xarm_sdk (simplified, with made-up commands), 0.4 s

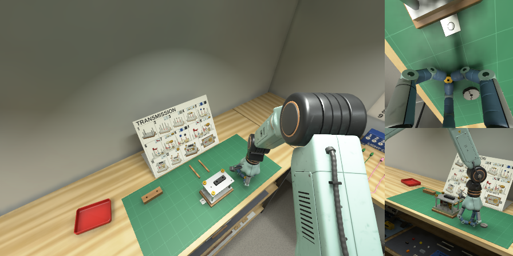R 470 -106 1, 0 1 -100, 93 -36 -1, 11, tips 0 -14 132, 11 6 132, -12 7 132. Base. Camera 57 201 724, 75 -8 -66, -11 -99 0
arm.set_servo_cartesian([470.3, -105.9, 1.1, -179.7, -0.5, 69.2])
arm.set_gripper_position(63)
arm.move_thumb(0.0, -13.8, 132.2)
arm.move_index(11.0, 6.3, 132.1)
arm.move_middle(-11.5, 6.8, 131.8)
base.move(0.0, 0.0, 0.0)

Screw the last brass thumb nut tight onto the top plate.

arm.set_servo_cartesian([467.9, -102.7, 50.2, -179.8, -0.5, 92.8])
arm.set_gripper_position(0)
arm.move_thumb(0.0, -9.9, 130.1)
arm.move_index(5.3, 3.0, 128.6)
arm.move_middle(-5.7, 3.4, 127.9)
base.move(0.0, 0.1, 0.0)
